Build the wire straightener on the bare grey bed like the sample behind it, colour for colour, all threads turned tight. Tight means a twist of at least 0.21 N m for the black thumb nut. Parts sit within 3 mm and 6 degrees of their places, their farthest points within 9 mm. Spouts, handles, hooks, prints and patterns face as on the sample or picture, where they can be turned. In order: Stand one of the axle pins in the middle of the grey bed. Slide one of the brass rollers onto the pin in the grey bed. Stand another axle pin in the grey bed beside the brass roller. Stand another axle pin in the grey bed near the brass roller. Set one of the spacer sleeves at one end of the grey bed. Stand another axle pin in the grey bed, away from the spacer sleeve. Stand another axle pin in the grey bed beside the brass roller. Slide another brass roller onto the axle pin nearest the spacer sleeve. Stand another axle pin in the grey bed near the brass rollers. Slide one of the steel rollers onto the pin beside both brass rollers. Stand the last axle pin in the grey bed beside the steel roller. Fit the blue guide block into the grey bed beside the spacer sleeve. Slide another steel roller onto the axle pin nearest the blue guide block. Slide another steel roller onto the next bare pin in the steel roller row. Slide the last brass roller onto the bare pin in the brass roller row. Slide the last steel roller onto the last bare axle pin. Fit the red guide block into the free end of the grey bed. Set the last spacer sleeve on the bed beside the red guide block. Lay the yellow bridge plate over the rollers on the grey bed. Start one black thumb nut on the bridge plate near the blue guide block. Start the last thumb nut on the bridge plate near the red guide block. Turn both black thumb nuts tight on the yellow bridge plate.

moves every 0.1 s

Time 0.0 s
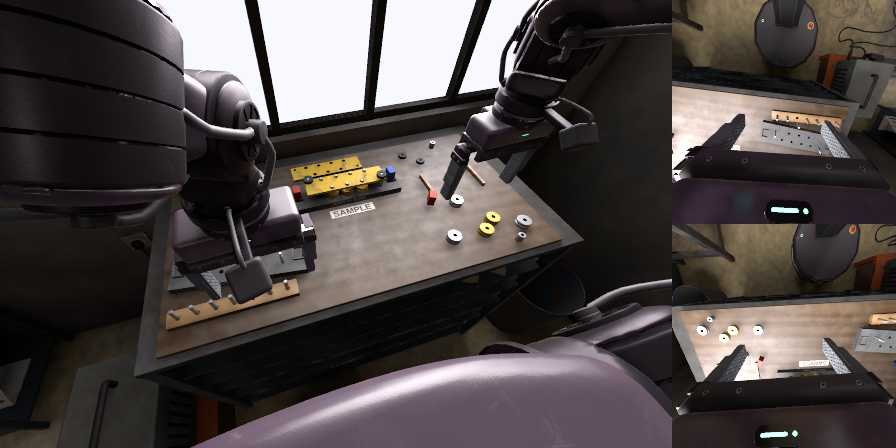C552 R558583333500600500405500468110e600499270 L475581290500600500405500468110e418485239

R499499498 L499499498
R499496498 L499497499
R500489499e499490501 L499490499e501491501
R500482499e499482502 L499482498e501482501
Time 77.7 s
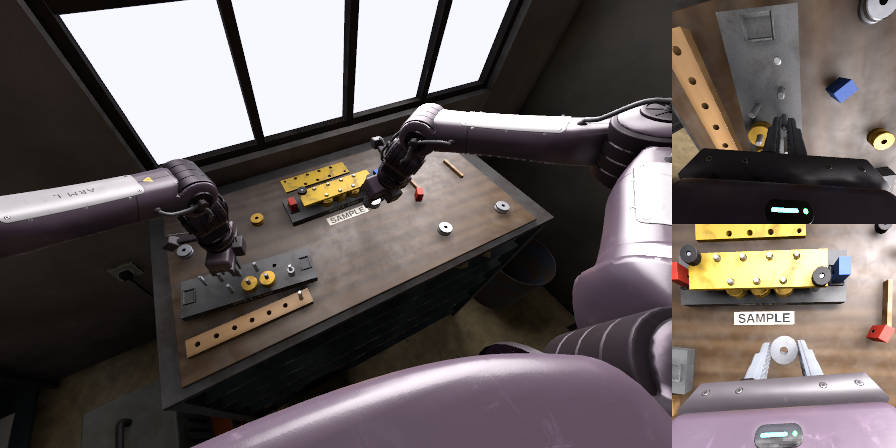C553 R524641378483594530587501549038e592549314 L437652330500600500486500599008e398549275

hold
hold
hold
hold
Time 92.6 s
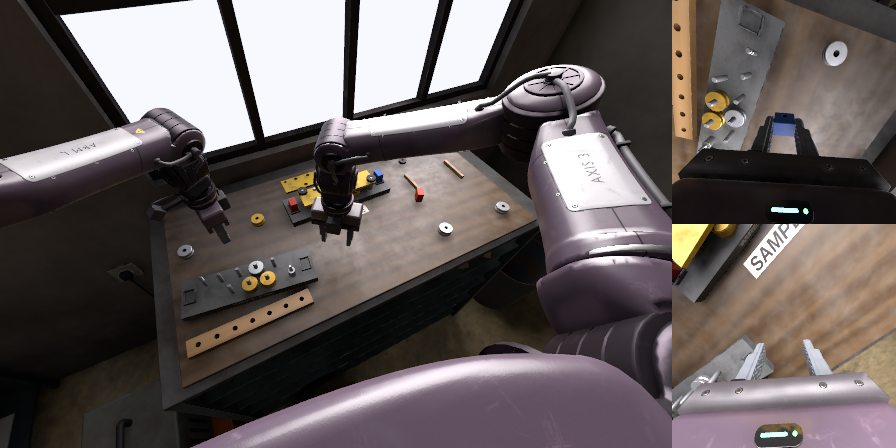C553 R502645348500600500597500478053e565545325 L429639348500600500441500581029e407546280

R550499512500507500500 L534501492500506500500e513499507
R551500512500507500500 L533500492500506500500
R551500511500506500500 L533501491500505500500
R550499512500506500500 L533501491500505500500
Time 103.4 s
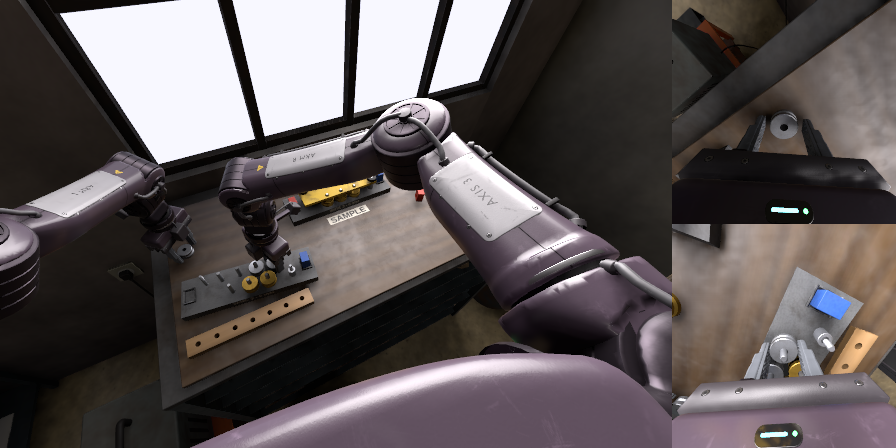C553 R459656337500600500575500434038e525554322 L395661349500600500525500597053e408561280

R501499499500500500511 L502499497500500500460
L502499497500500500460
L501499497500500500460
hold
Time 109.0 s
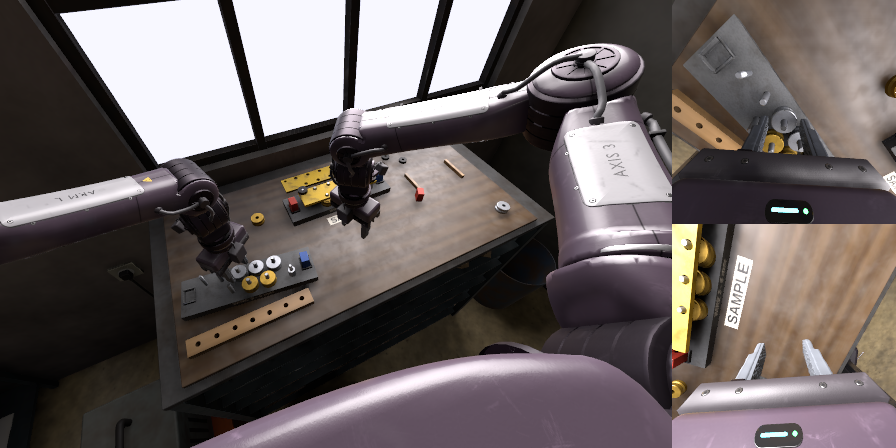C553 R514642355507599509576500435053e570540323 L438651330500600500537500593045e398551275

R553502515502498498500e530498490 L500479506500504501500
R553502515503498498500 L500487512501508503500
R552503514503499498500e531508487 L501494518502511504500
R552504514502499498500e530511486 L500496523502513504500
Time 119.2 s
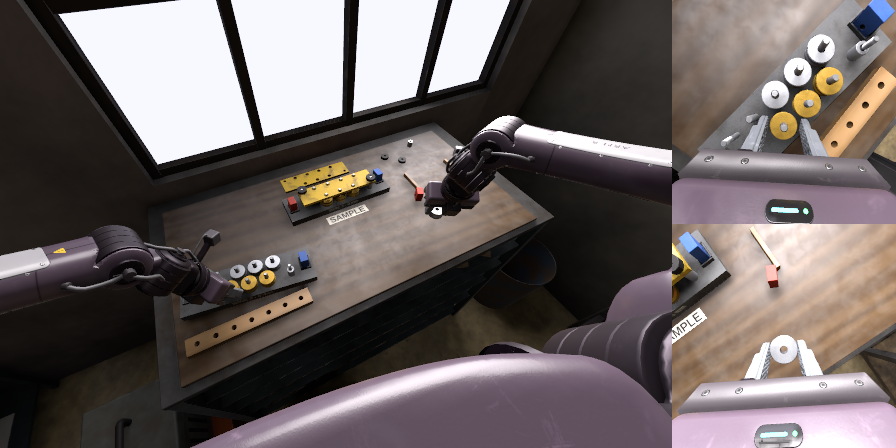C552 R566640368503594534600500491037e612551294 L435654320518594529585500448045e378549253

R453498485501487500500 L500476498
R447499483500485500500 L496477498500498500489
R445499483499484500500e479496525 L487483497500495500500
R445499483500484500500e476494526 L479489496500492500500
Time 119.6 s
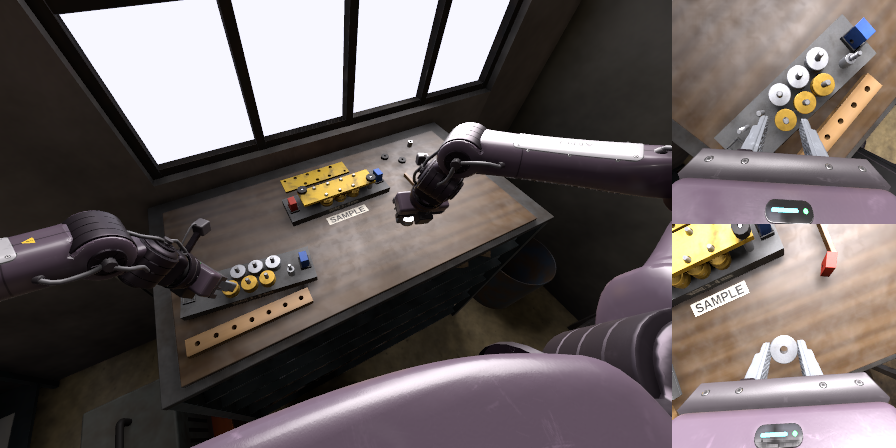C552 R542641362495594534599500515037e606550302 L433645319517594530587500451045e376545249

R446499484500484501500e475496525 L472494495500489500500
R446499483500484500500e472498524 L468497494500487500500
R446498483500484500500e469498524 L467497493500487500500
R446499482500484500500e465497524 L466498493500488500500
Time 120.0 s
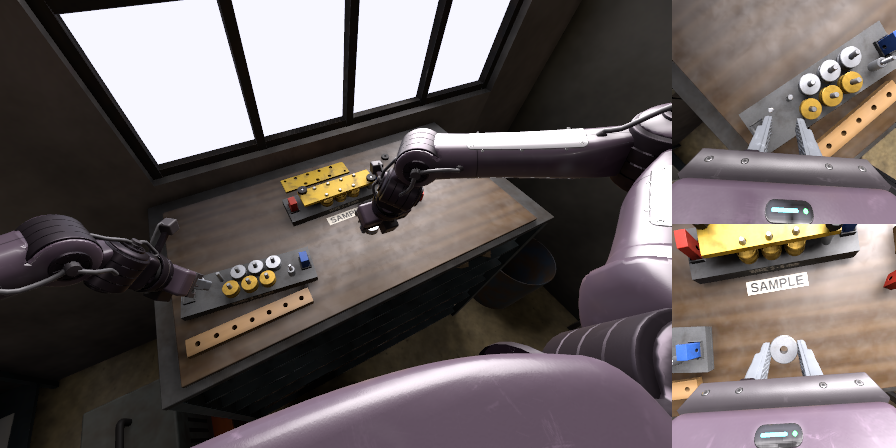C552 R518641355487594531592500539037e594548313 L419643317511594532595500468034e373545239

R446499483500484501500 L467499494500488500500e495502484
R447499483500484501500 L467499494500487500500e496498485
R448499483500484500500 L467498493500487500500
R448499483500484500500 L468498494500488500500
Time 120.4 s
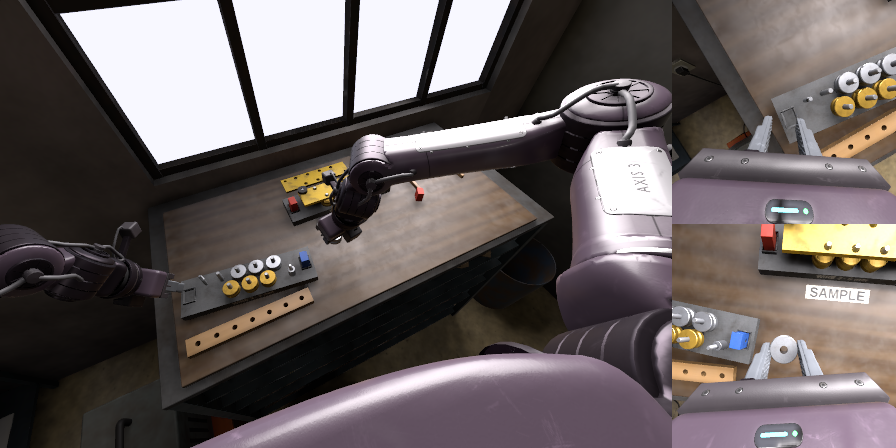C552 R494641348480594527579500561037e577547322 L405642315505594534599499487034e371545231

R447498483501484501500 L468497494500488501500
R447499483500484501500 L468498493500487501500
R448499483500485500500 L468498494500487500500
R449499483500485500500 L468498494500488500500
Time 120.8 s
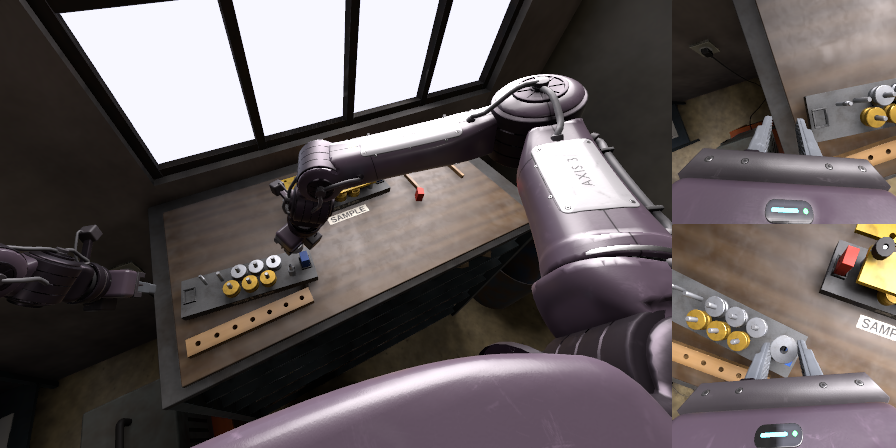C552 R470641340474594521562500578037e558549327 L390642313498594534600500507034e370546224

R448499483500484501500 L468498493500488500500
R448499483500484501500 L469497493500487501500
R449499483501484500500e451501495 L469497494500487501500
R450499483501484500500e452499491 L471498494500488500500e499505496
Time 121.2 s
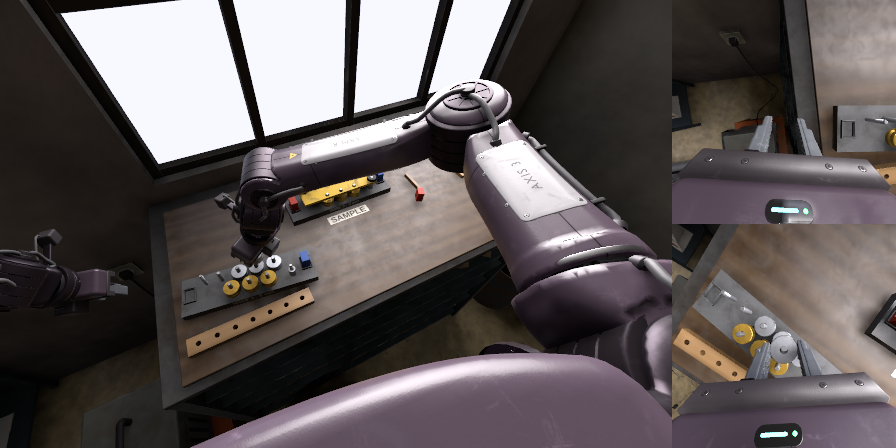C552 R447642333469594514541500591037e538551326 L375642310491594533597500526034e369548219

R451500483500485501500 L474499494500490500500e500505496
R459503486500487501500 L479499494500492501500e500502498
R471505490500490501500 L486497498501494501500
R486506494500494501500 L493499498500496500500
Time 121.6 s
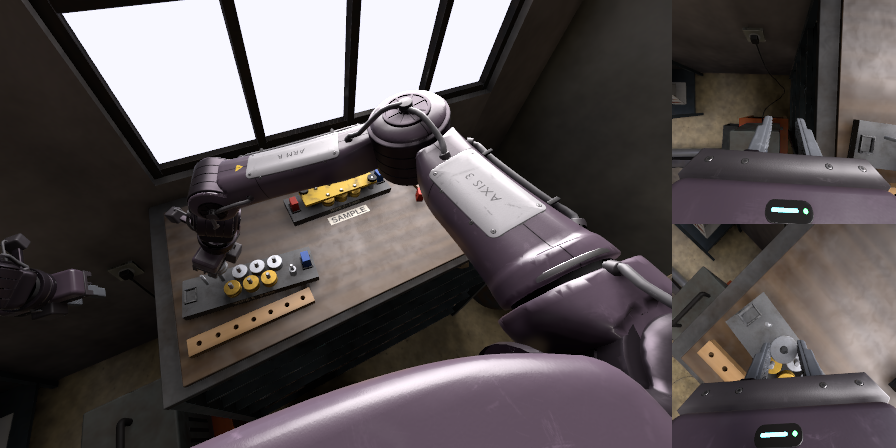C552 R428643327467594507522500598037e522552321 L366642309487594532592500538034e370549217

R497502498
hold
hold
hold
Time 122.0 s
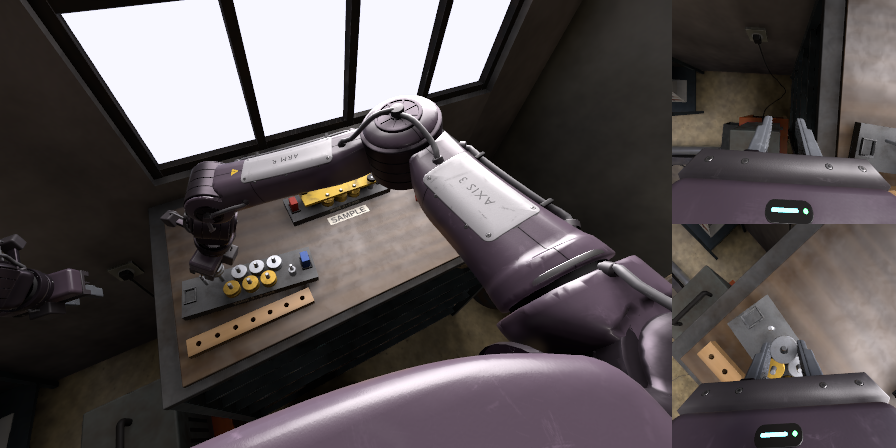C552 R427644327466594507520500598037e521552321 L365641308487594531592500540034e369549216

hold
hold
R502499500 L503499499
R503499500
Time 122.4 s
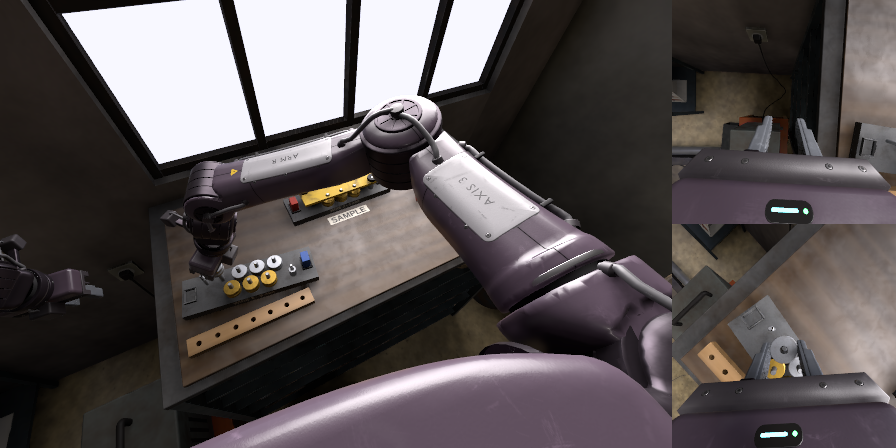C552 R427644327466594507520500598037e521552321 L365642308487594532592500540034e370549217

hold
R502499499
hold
hold
R502502498
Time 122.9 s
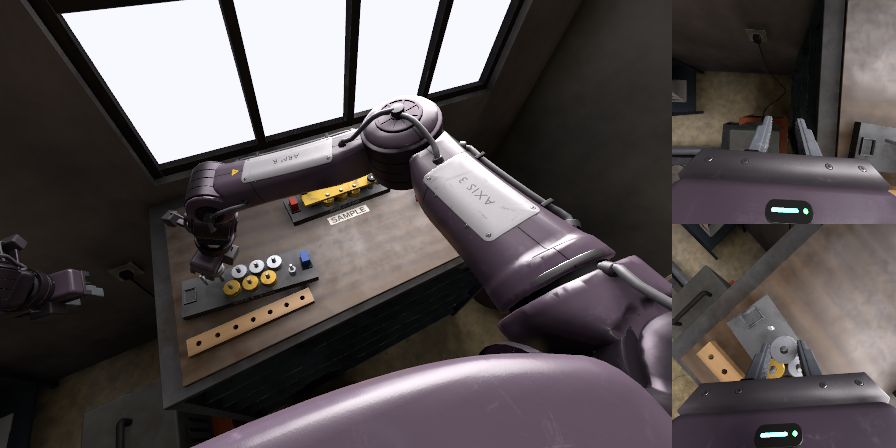C552 R427644327466594507520500598037e521553321 L365642308487594532592500539034e370549217

R502506498500500499500
R502507499
R502507499
R502510499
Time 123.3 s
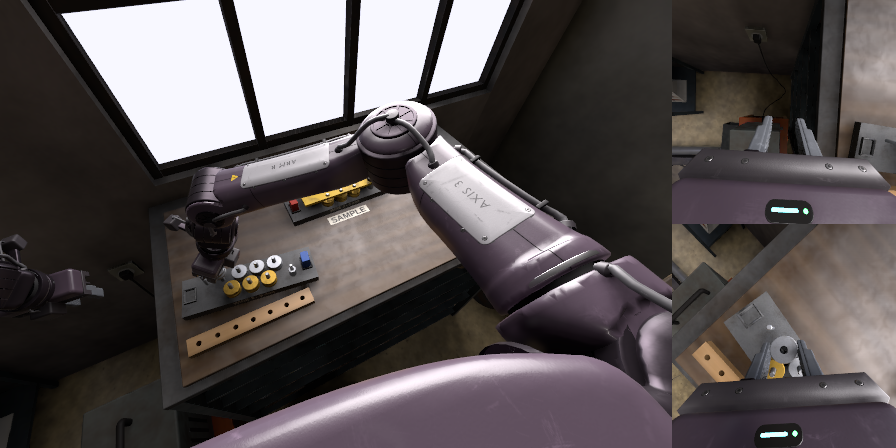C552 R427648327467594507520500598037e520554320 L365642308487594531592500540034e370549217

R502513499
R501514499
R501513499
R502509500
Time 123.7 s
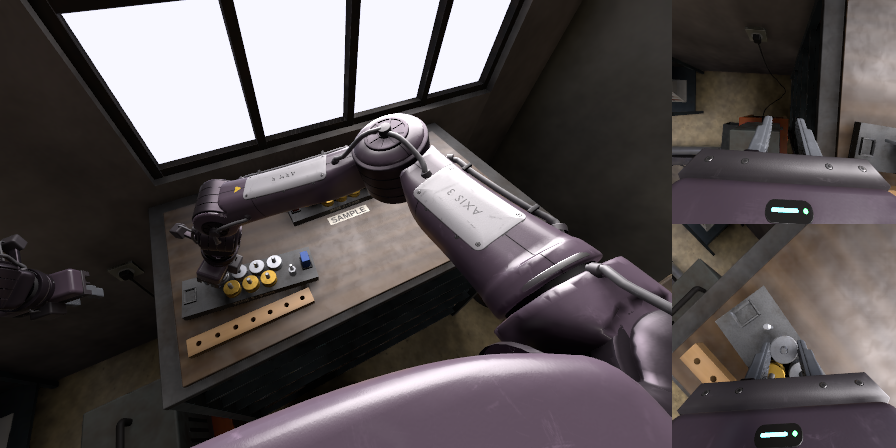C552 R427654327467594507520500598037e519558319 L365642308487594531592500540034e370549217

R502505499
hold
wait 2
R501500499500500500510
hold
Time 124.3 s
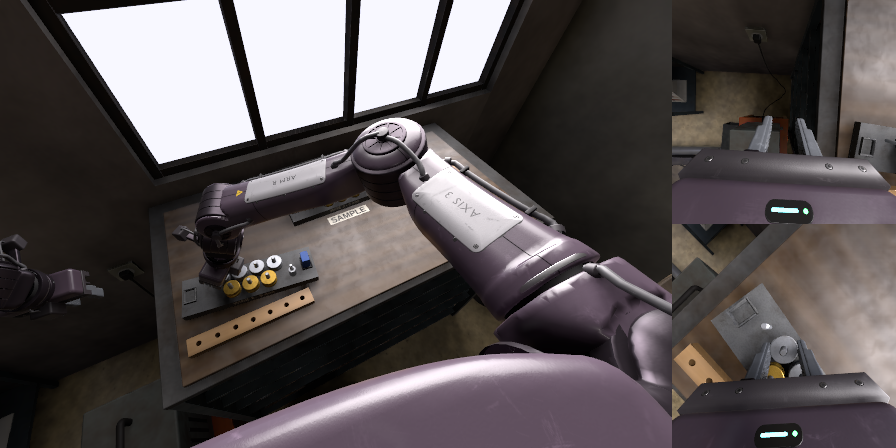C552 R427656327467594507520500598037e518559319 L365641309487594532592500540034e369549217

hold
hold
hold
hold
R502497499
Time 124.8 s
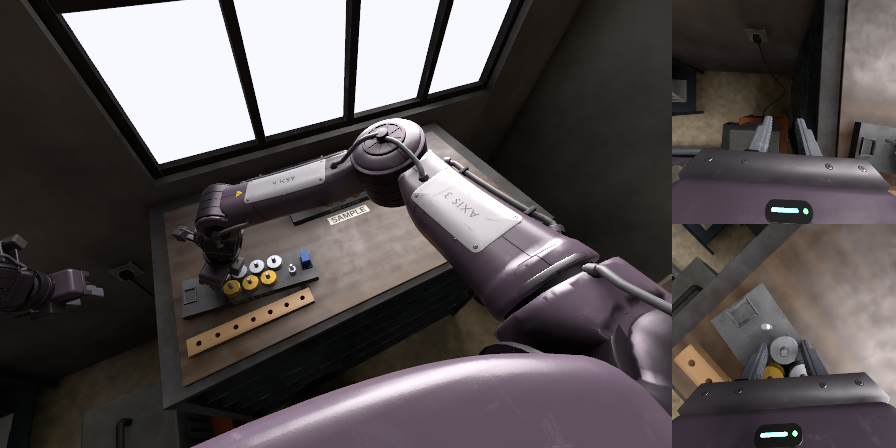C552 R427656327467594507520500598047e518559319 L365642308487594531592500540034e370549217

R502492499
R502486500
R501479499
R504475500500500500485 L503498500
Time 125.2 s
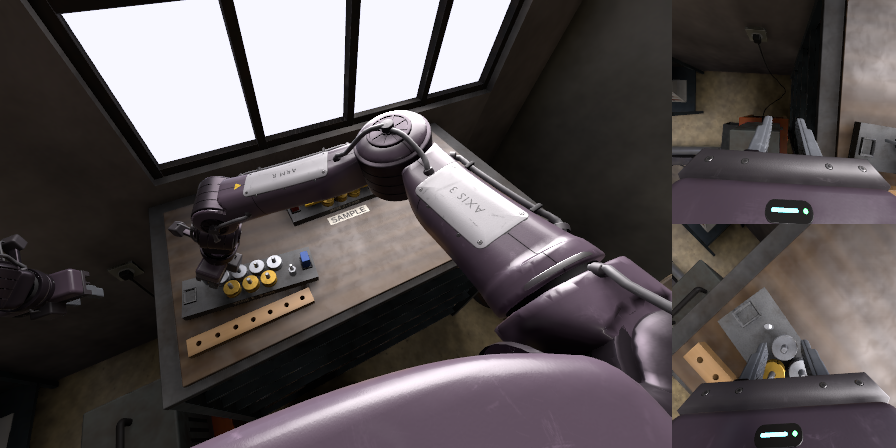C552 R427651327467594507520500598047e519556320 L365642308487594531592500539034e370549217

R516477505500504501500 L511494504500501501500
R531484511500508500500 L522489510500502501500
R542492515500511500500 L536491517500503500500
R548496517500512500500 L545496522500504500500
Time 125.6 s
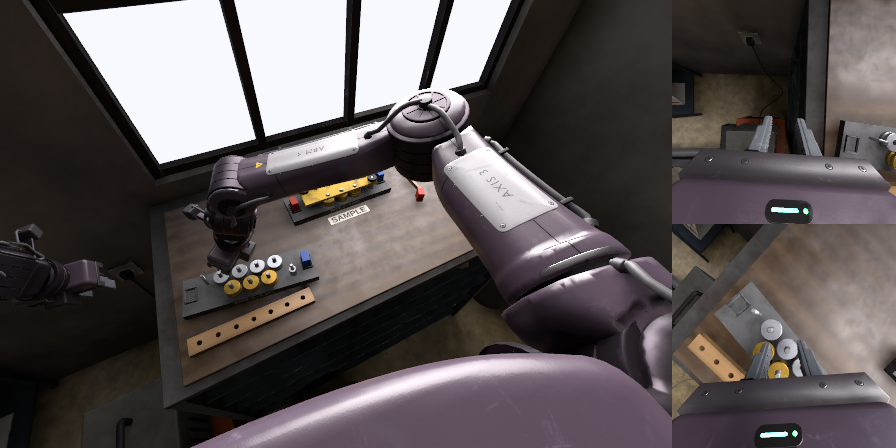C552 R438643331467594511530500595032e532552325 L374639313487594532593500537034e370548222

R551498518500512500500 L549498523500505500500
R550499517500512500500e540495505 L548499523500505500500e508495540
R549499516500512500500 L548499523500504500500e511495542
R549498517500512500500 L548498523500504500500e514497543
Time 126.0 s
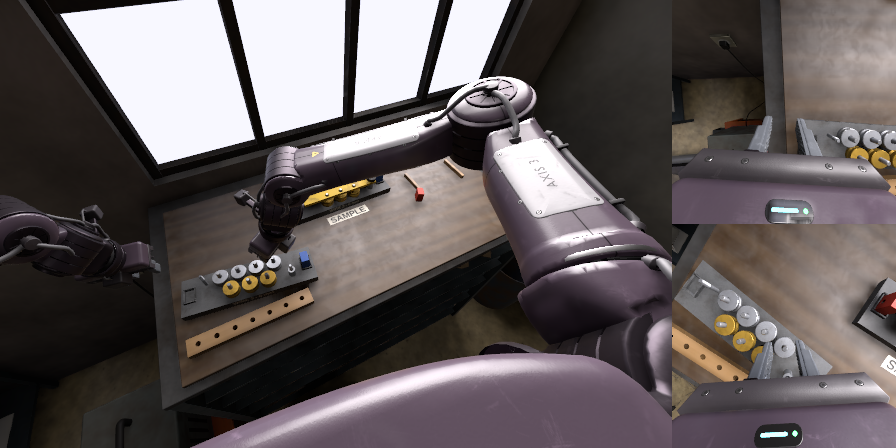C552 R460643339470594517548500588032e550550327 L395638324489594533595500530034e373546238

R550498517500512499500 L549499522500505500500e517498543
R550498517500512499500 L549499523500505500500
R550498517500513500500 L548499523500504500500
R550498517500513500500 L548499523500504500500
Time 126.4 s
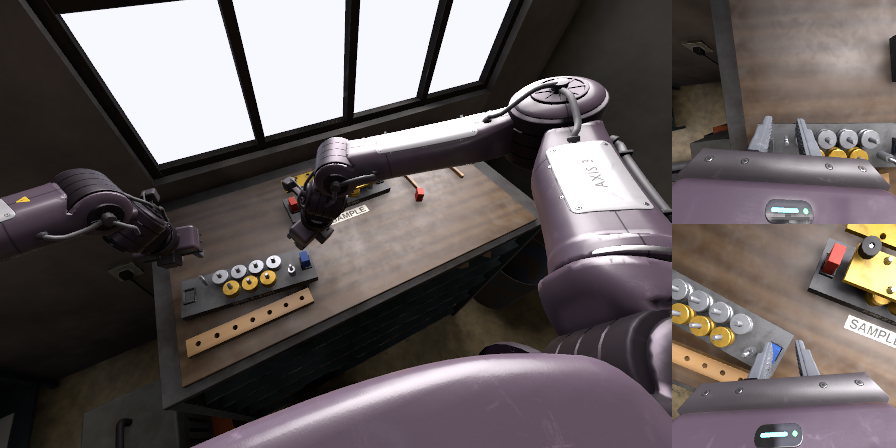C552 R482642347474594522564500577032e569549324 L416638334492594533597500524034e381545255

R550498517500512500500 L548499523501504500500
R550498517500512500500 L548499523501505500500
R550498517500512500500 L547499523500505500500e535501536
R549498516500512500500 L547499523500504500500e538501534
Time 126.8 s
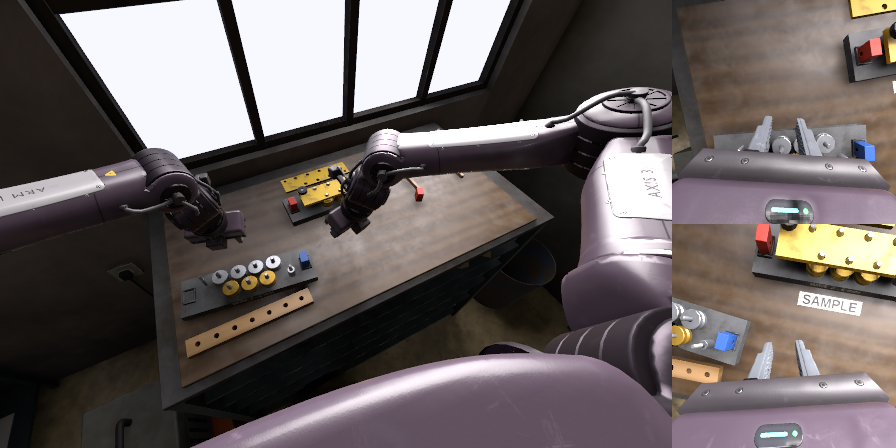C553 R504641355478594526577500564032e586549318 L437638345494594533599501517034e394546271

R549498516500512499500 L548499523500504500500e539505530
R549498517500512499500 L547499522501504499500e540504527
R548498516500512500500e522499483 L545500522501504499500e540504523
R544498514500511500500 L542501521500504500500
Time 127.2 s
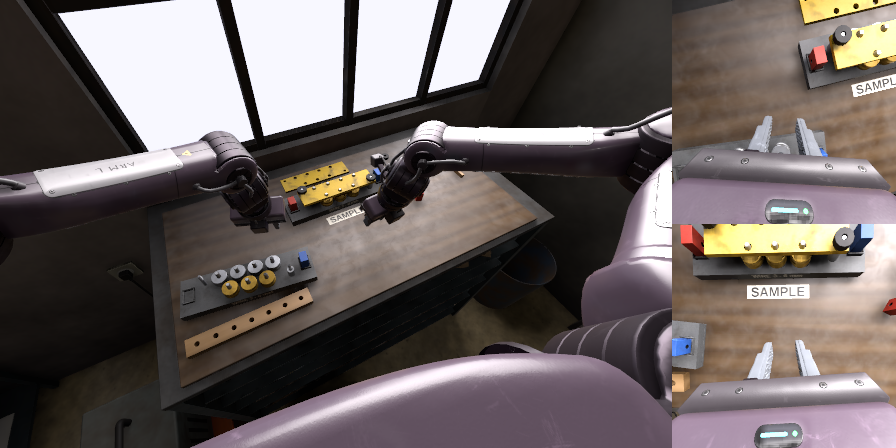C553 R526641362483594530588500548032e599548309 L458638356496594534599500511034e411547283

R533499511501509500500 L532505514500504500500
R523500507500506499500 L520508508
R511498503500503499500 L507505503501501500500
L500501500
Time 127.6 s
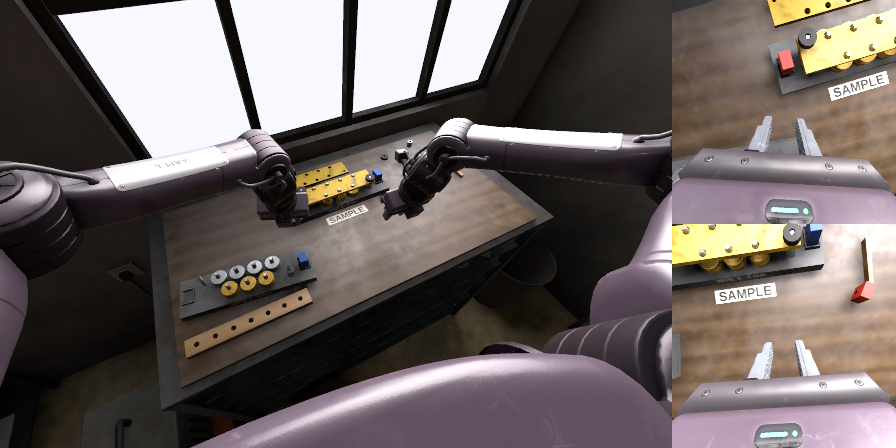C553 R536641366487594531592500539032e602549304 L468641361497594534600501507034e420550287

hold
hold
hold
hold
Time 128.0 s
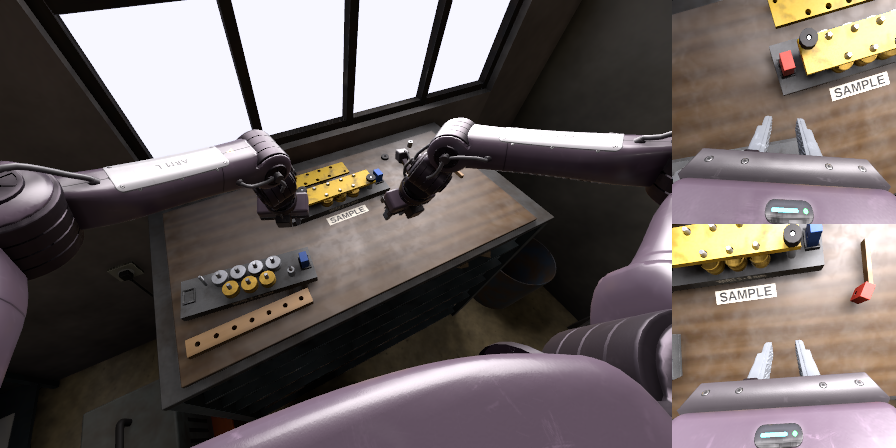C553 R537641367487594531592500539032e603549304 L468641361497594534600500507034e421550287

B500498500
B501493499
B503485497
B504477495
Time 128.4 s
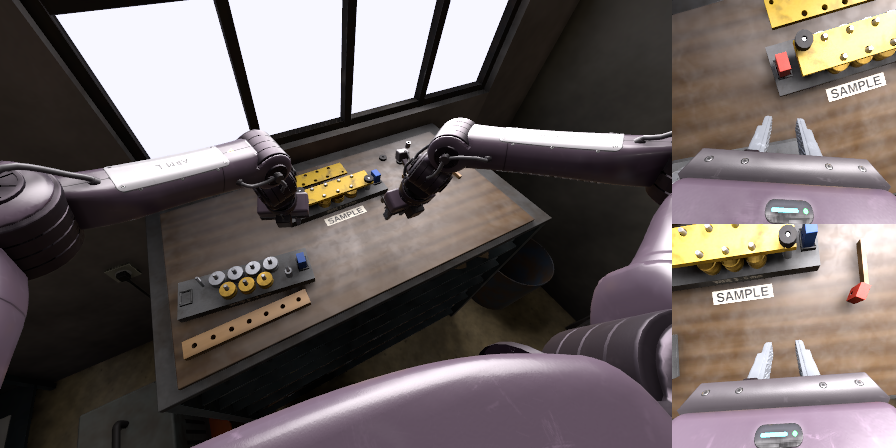C552 R537641367487594532592499539032e605549305 L469641361498594534600500507034e422550288

B505470494
R503501500 B507464493
B508459492
B508454491
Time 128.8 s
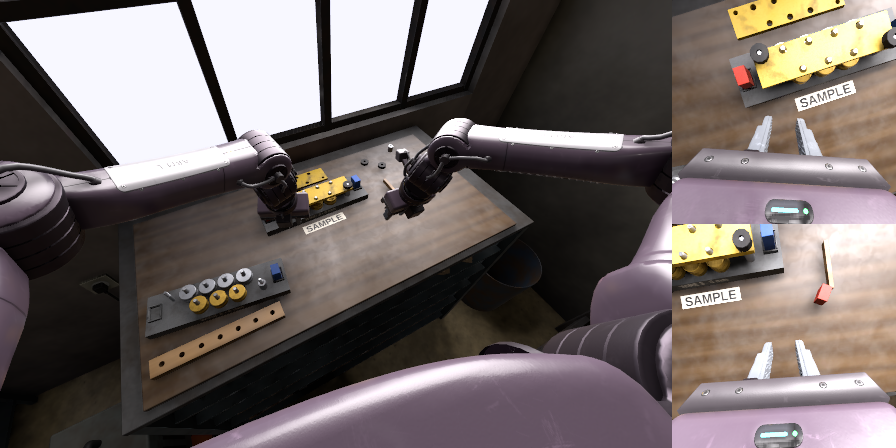C552 R537641367487594531592500539032e603549304 L468641361497594534600500507034e421550287

B508450490
B509447489
B509446489
B510445489
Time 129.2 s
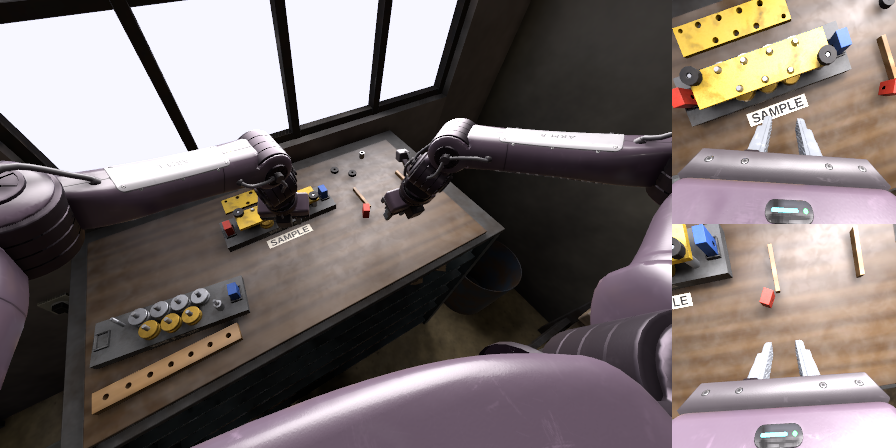C552 R537641367487594531592500539032e607549305 L468641361497594534600500507034e424550289

B510445489
B509446489
B508449490
B508453491
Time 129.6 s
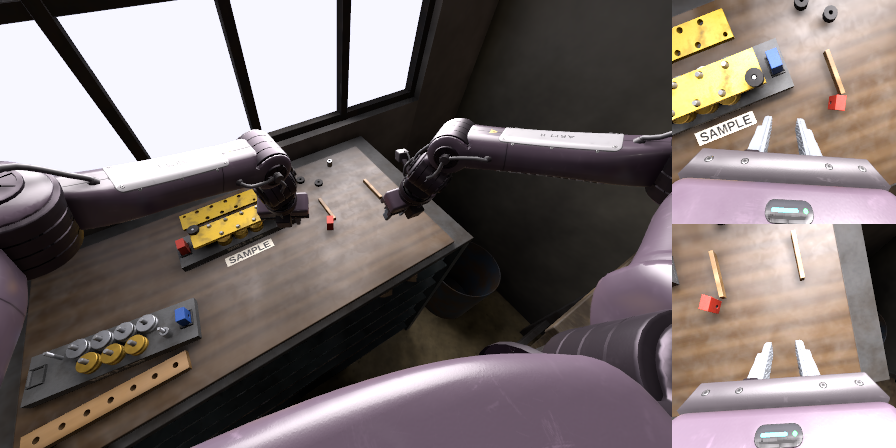C553 R536641366487594531592500539032e603549304 L468642360497594534600501507034e420550286

B508458491
B507463492
B506469494
B504476496
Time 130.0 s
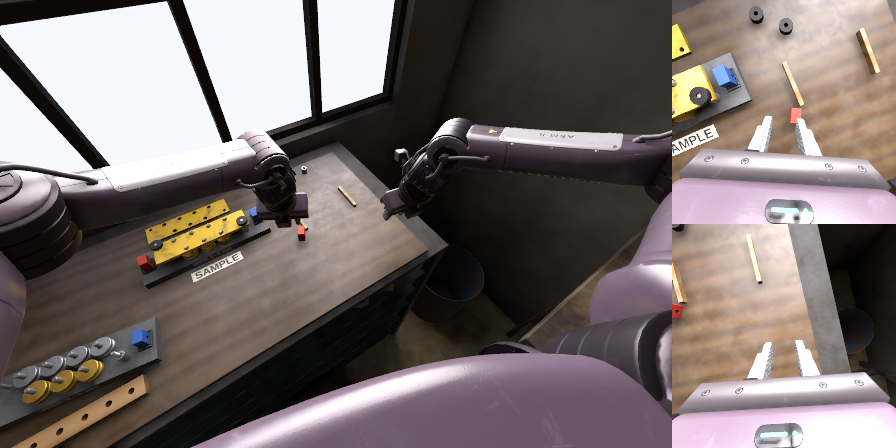C553 R536641366487594531592500539032e602549304 L467641360497594534600501507034e419550286

B503483496
B502490498
hold
hold
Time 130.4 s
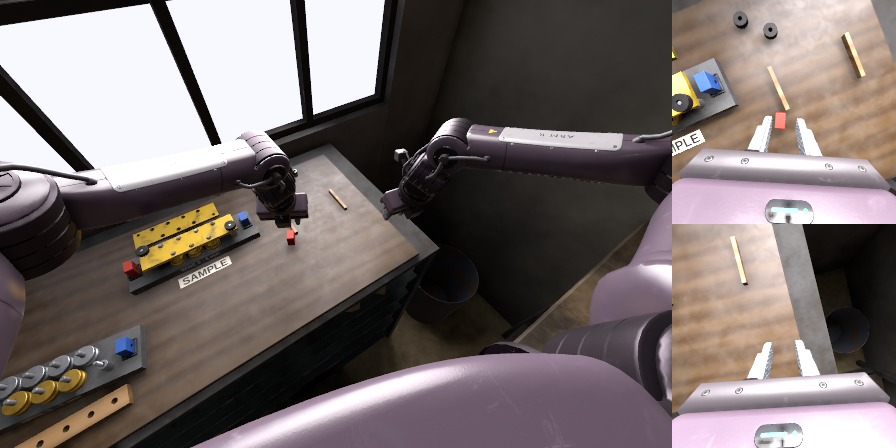C553 R536641366487594531592500539032e602549304 L467641360497594534600501507034e419550286

hold
hold
hold
R501500499 L501517499
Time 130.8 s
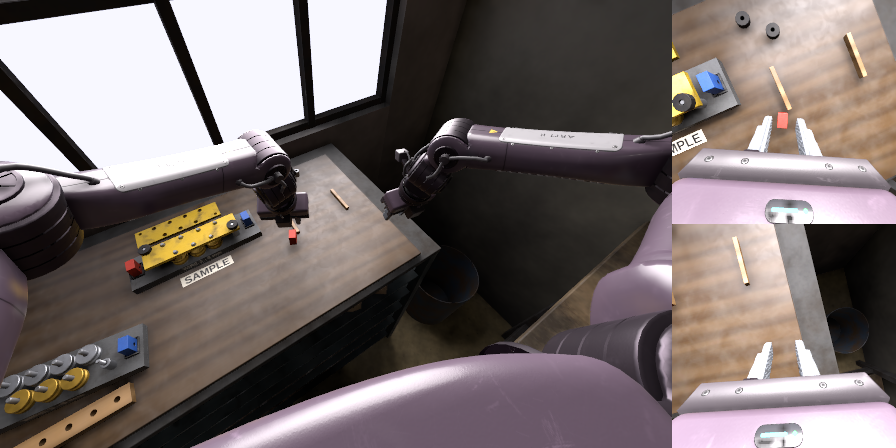C552 R537641367487594532592500539032e604549304 L468641361497594534600500507034e421550287

L499534499
L498535498
R498498499 L498527498
L498518498500499500500
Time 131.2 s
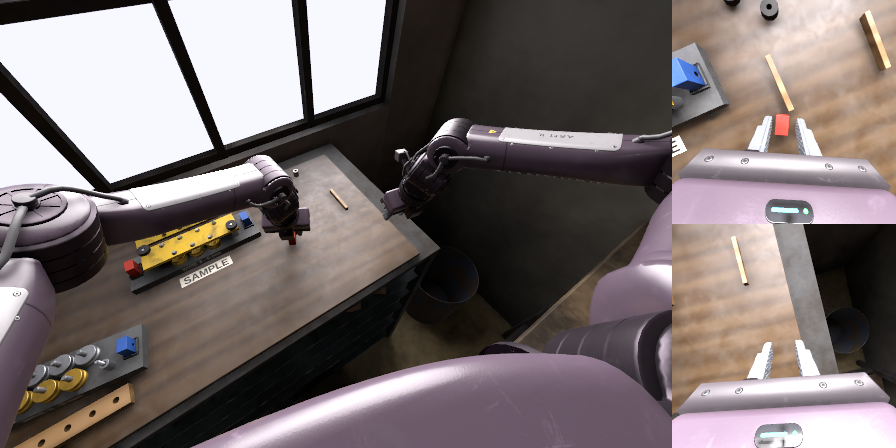C553 R536641366487594531592500539032e603549304 L468656361497594534600501507034e423558287

L499509498
L500503498
hold
hold
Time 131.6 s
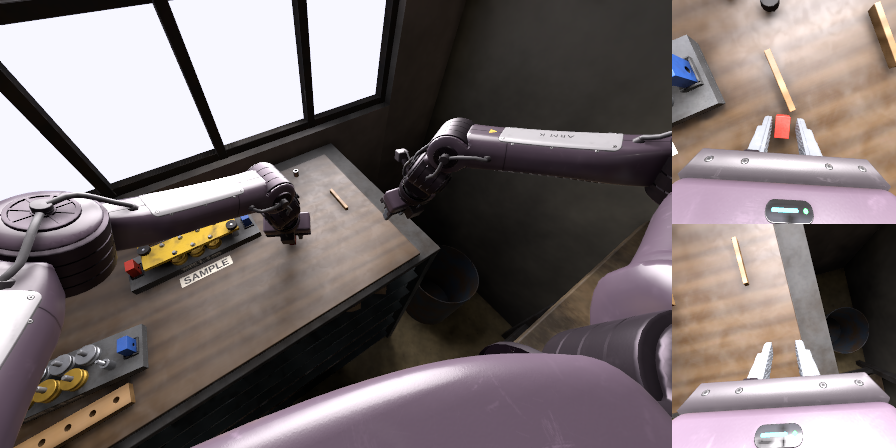C553 R536641367487594531592500539032e603549304 L468658361497594534600501508034e424560288

L499499499500500500466
hold
hold
hold
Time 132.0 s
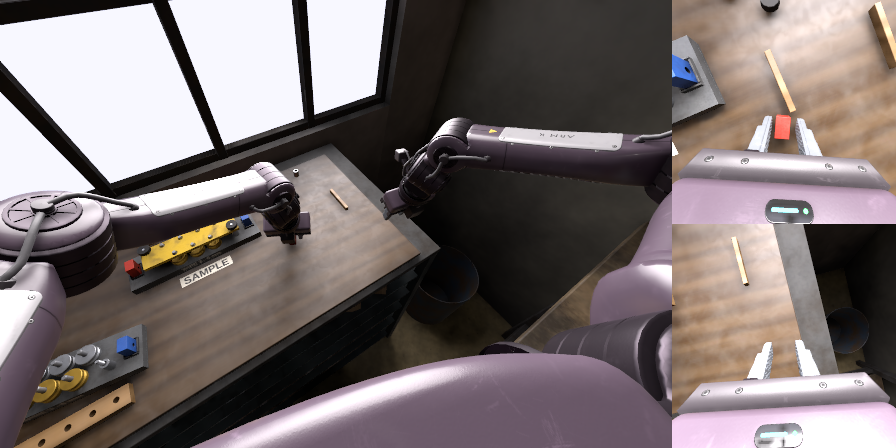C553 R536641367487594531592500539032e603549304 L468658361497594534600501508034e424560288

hold
L499499498
hold
hold
R501498499 L499498498
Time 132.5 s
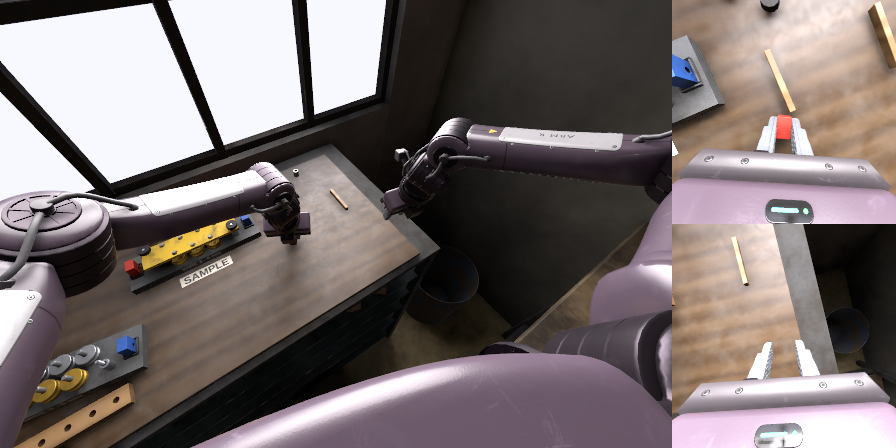C553 R536641367487594531592500539032e603549304 L468658361497594534600501508019e424560287

R508495502500502500500 L499493498
R518491507500504500500 L499486499
R530492514500506500500 L495474499501502499500
R539496518500508500500 L488464499501505499500
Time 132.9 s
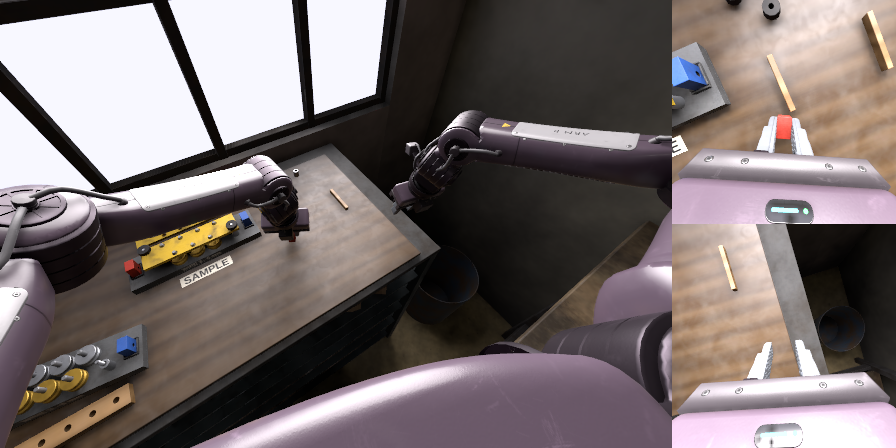C553 R545639370489594532594500534032e606549301 L467653361498594534600500506019e421557287

R543498519500509500500 L473463500500506500500
R544499520500510500500 L461468500499506500500
R543499521501510500500 L453479501500506500500
R543499521501509500500 L448489502500506500500
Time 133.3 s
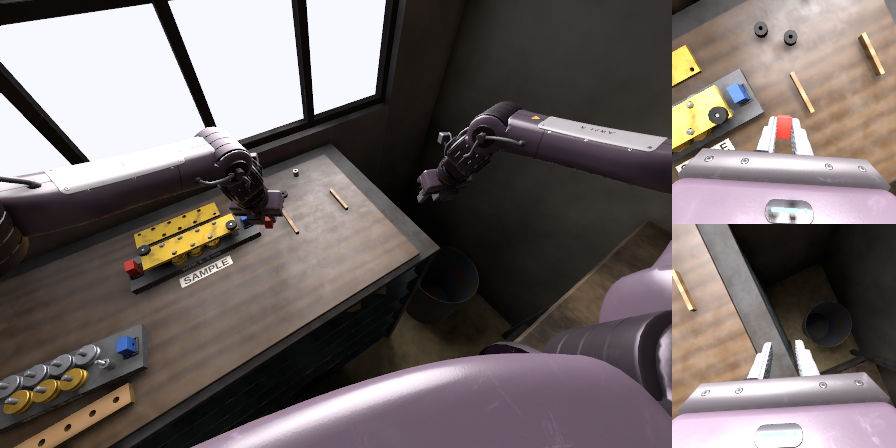C553 R564639380493594533598501520032e609550298 L451639362501594534600500497019e408548282

R544499520500509499500e498498503 L446496501500506500500e476494485
R545499520500509499500e495497506 L446497501500506500500e479495486
R544498520501509500500 L447498501500506500500e482499487
R544499520500509500500 L447498501500506500500e485498488
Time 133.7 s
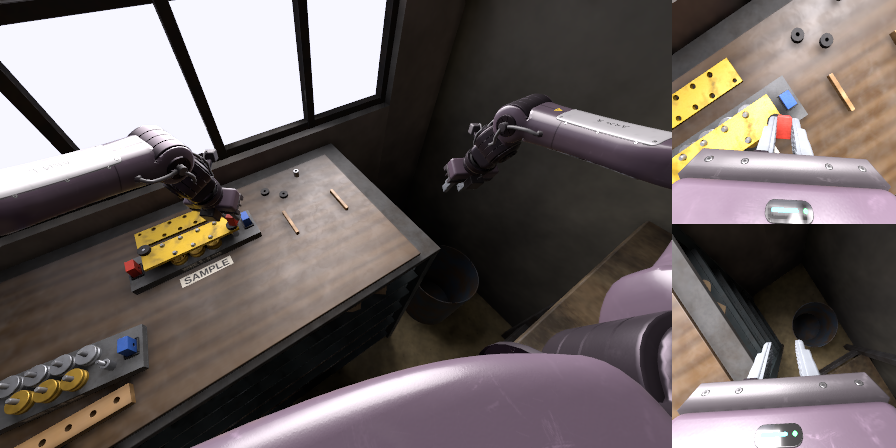C553 R584639390498594534600500506032e609550298 L428639363504594533599500488019e397546274

R543498520500509500500 L447497501501506500500
R543498520501509499500 L447497502501506500500
R542500519501509499500 L447499501500506500500
R538502517500508500500 L451499500500506500500
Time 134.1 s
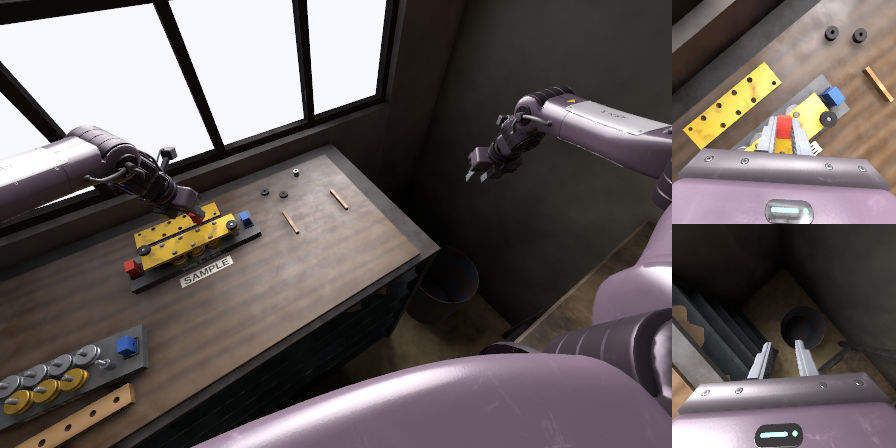C553 R604639399503594534600500492032e604551303 L404638364508594533598500478019e392546270

R528505512500506500500 L461499500500504500500
R518506507501505499500 L473498499500503501500
R508504502 L487498498
R502500498
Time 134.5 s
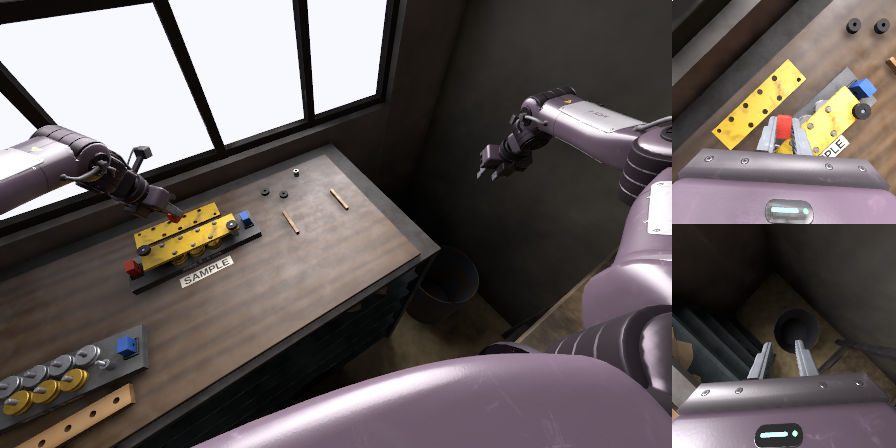C553 R613642403505594534599500485032e599553308 L392638365509594533596500473019e392546269

hold
R499498498500500500500
R499498498
hold
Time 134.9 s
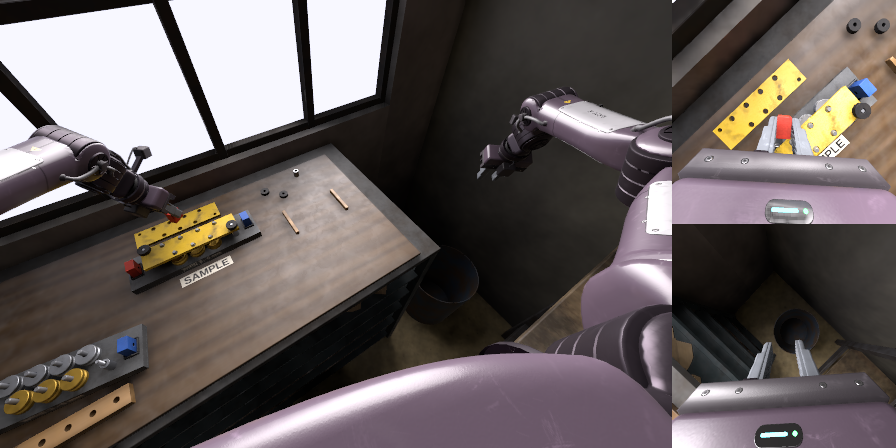C553 R613642404505594534599500485032e599553308 L392638365509594533596501473019e392546270

hold
L499499498
R498498497 L498499497
R497498497
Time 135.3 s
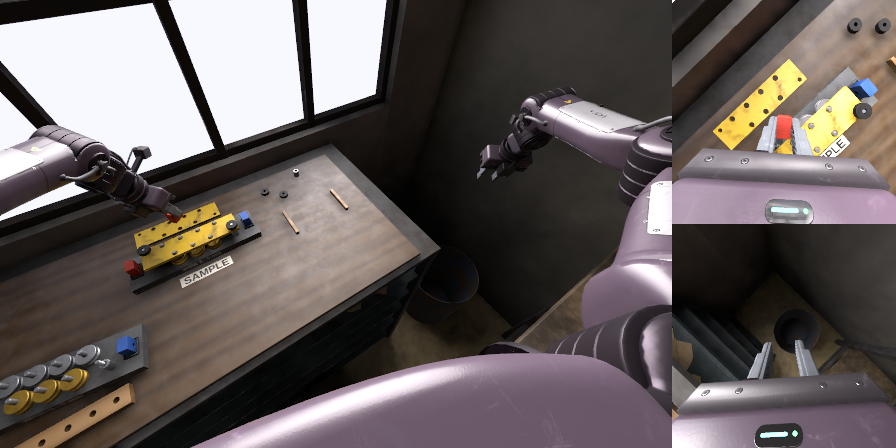C553 R613642403505594534599500485032e599553308 L392638365509594533596501473019e392546269

hold
hold
hold
B500500503
B500500512
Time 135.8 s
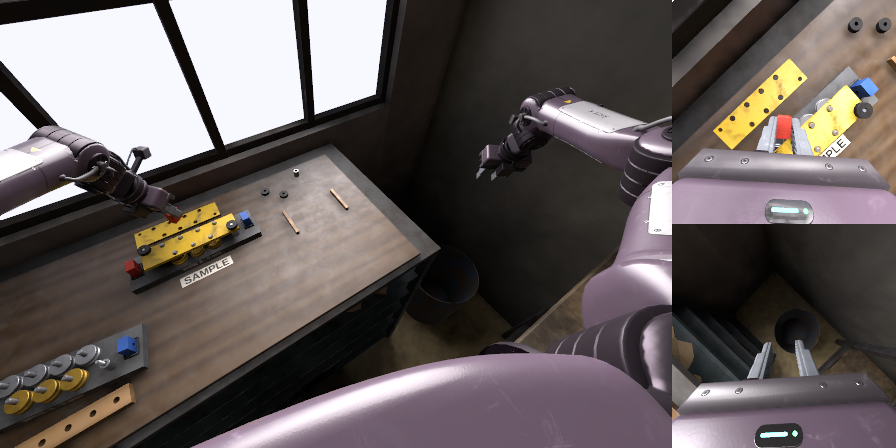C553 R612642403505594534599500485032e599553308 L391638365509594533596501473019e392546269

B500500525
B500500537
B500500547
B500501555
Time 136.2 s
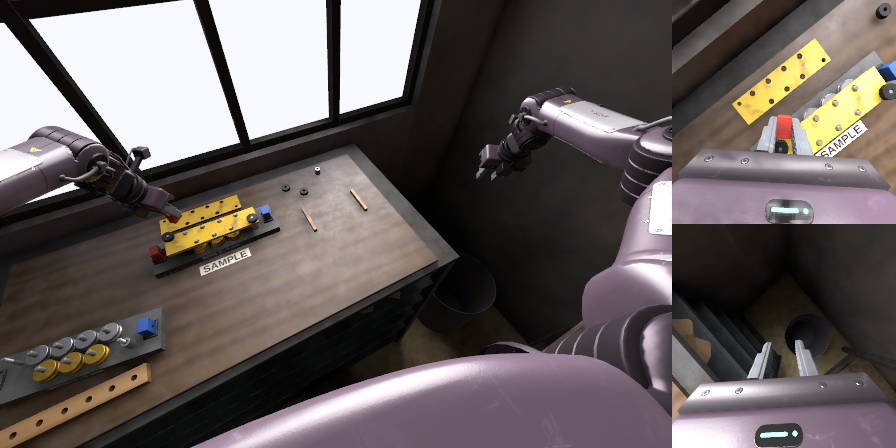C553 R612642403505594534599500485032e597553310 L391638365508594533596501473019e390546267

B500501562
B500500568
B500499573
B500500575
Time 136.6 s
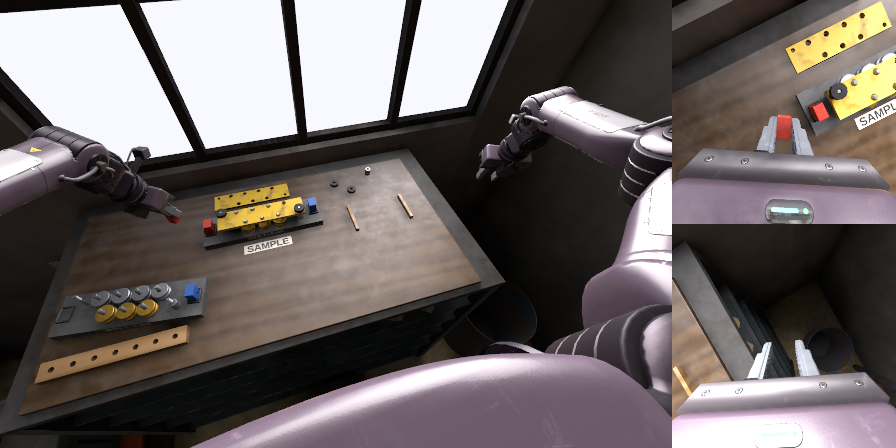C553 R612641403505594534599500485032e597553311 L391638365509594533596501473019e390546266

B500500575
B500500572
B500500568
B500500563
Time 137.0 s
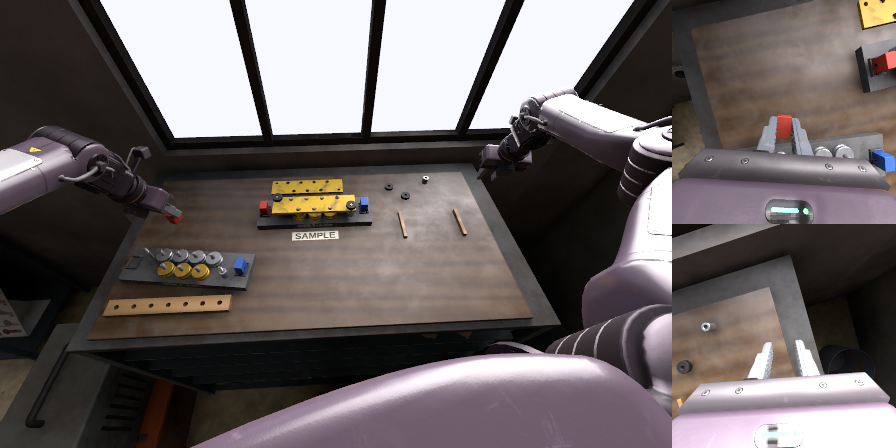C553 R613641403505594534599500485032e600553308 L391638365509594533596500473019e392546269

B500500556
B500500546
B500500536
B500500525
